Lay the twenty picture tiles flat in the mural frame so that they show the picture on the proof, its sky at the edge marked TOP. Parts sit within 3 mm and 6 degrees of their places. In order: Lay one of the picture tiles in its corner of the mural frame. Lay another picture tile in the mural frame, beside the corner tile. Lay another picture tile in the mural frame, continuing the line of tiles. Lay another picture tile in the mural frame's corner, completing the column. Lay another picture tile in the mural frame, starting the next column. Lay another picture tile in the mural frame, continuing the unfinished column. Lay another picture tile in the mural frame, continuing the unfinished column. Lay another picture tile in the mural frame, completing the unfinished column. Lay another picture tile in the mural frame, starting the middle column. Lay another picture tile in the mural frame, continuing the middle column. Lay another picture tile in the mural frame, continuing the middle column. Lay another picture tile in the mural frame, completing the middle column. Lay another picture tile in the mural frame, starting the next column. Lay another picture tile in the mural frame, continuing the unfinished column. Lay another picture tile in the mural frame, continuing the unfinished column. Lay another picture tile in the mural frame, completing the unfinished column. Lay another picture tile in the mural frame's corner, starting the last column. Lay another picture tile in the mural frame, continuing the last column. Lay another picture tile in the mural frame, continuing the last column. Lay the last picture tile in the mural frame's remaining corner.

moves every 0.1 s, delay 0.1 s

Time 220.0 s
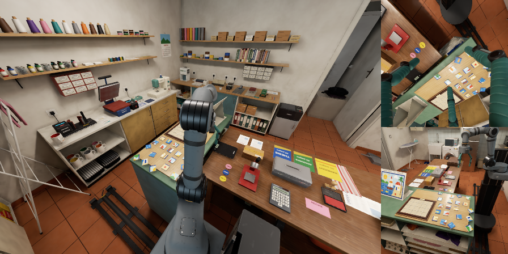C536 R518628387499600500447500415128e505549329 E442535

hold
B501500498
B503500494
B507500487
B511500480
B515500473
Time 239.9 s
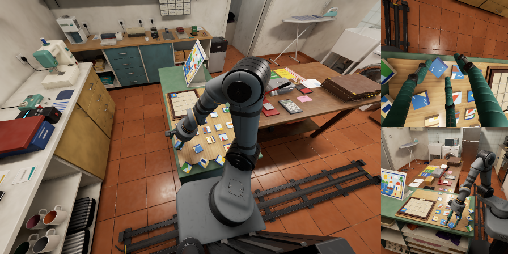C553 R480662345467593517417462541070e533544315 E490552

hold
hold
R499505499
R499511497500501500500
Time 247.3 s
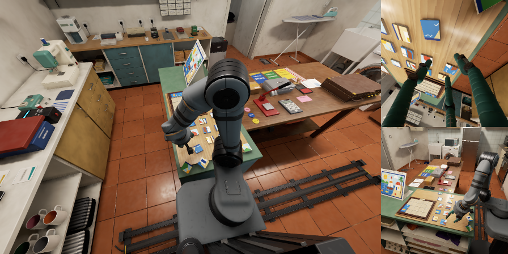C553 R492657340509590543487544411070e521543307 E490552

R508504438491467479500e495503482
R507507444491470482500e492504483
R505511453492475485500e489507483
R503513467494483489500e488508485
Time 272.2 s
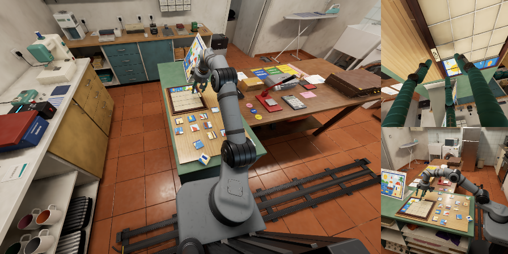C553 R514645443486593534423512437070e537569359 E490552

R534498444491505505500
R534499444491505504500
R534500444491505504500
R535500444490505504500
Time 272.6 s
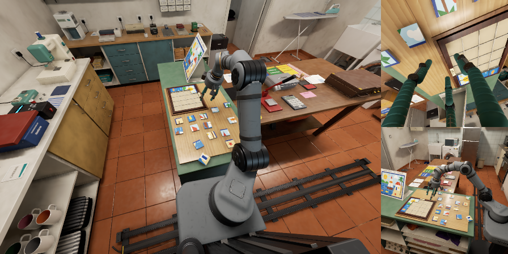C553 R529644419483595526418501443070e551556343 E490552

R534500445490505504500
R534501445490505504500
R534502444490505504500
R534502444490505504500
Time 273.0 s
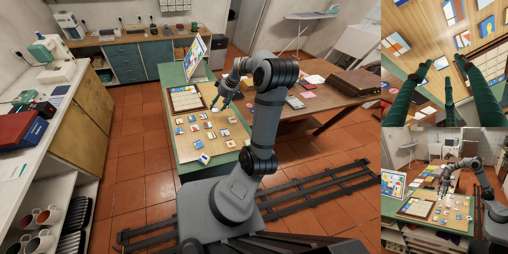C553 R544644395479597516414489451070e562549329 E490552

R534502445491505504500
R534503446490505503500
R534504446490505503500
R534504446490505503500
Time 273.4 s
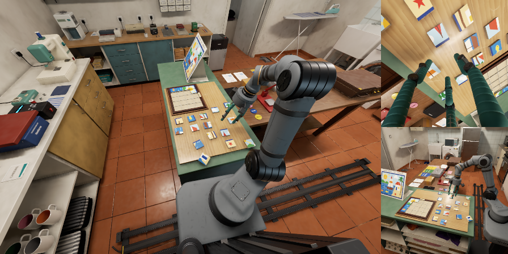C553 R559645372475597506411480460070e571545315 E490552

R534505445490505503500
R534505446491505502500e520499476
R531506451491504502500
R526506458492503502500
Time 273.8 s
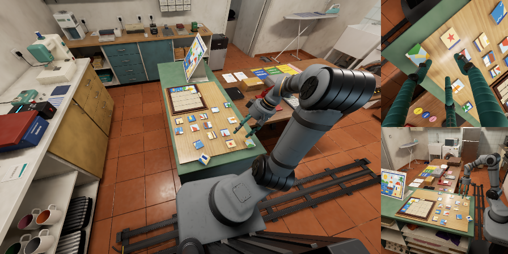C553 R574647350472596496409472469070e579544305 E490552

R519508471494503501500
R511508483496502500500
R505505492
R502502498
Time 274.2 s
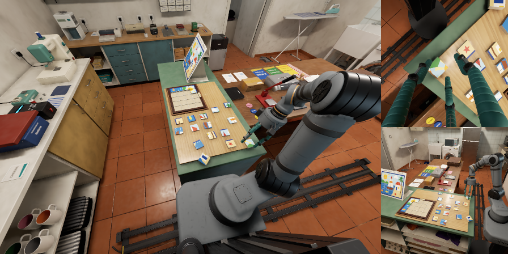C553 R580650340470595492409469474070e582545302 E490552

hold
hold
R500505500
R501509500
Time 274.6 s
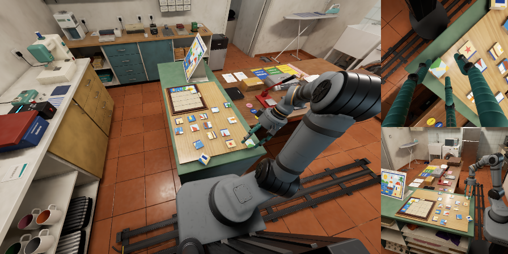C553 R580651341471595491409469474070e583545303 E490552

R501509501
R500507501500501500484
hold
hold
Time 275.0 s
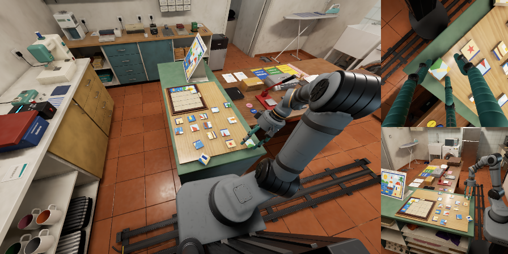C553 R580654341471595491408469474063e584546305 E490552

hold
hold
hold
R500499500
R500493500500500500507
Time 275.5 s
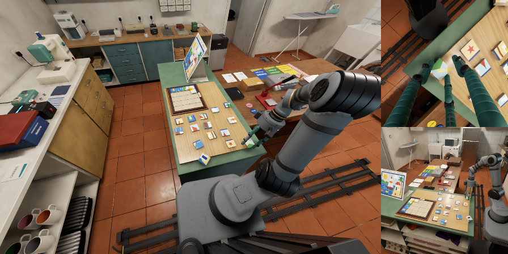C553 R580654341471595491408469474057e583546304 E490552

R500487501
R496486505500502500500
R490490513500505500500
R480493525500509499500
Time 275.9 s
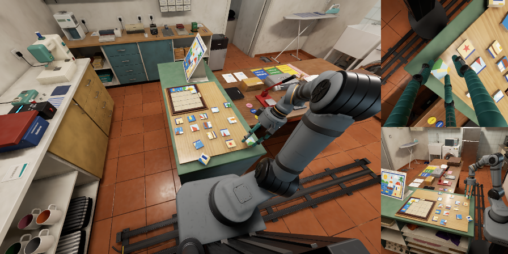C553 R578649343471595493407470478057e581544303 E490552

R472494537500514498500
R465494544501517497500
R462495548502518497500
R462495549502519498500
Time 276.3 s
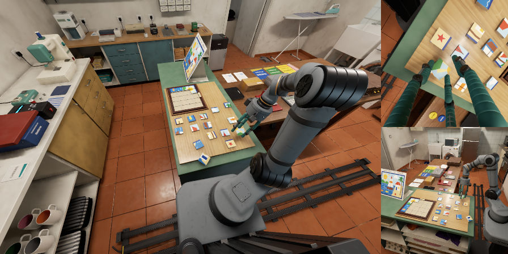C553 R564646361474597499403474500057e573544311 E490552

R463496550502520499500
R464496549503519499500
R463496550503519499500
R463497549503520500500
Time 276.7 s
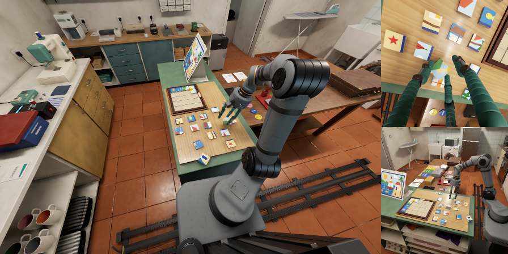C553 R547645382477597508407475527057e563546323 E490552

R463497550504520501500
R464497550504519501500
R465498549504519501500
R464498549504519501500e476512527
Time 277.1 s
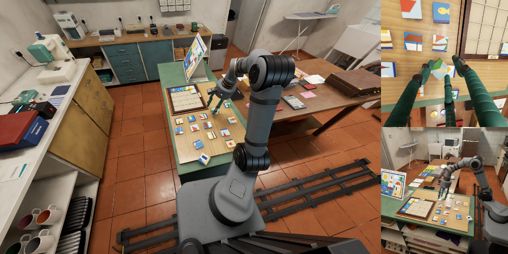C553 R531644403479596518419473552057e552549335 E490552

R464498550504519501500
R465499549504519503500
R465500550505519503500
R465500550505519503500
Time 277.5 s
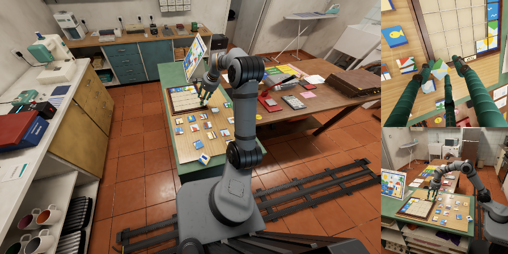C553 R515644423482595526437469571057e540557348 E490552

R465499550505519503500
R466500549505519504500
R467501548506519504500
R470502544506517504500
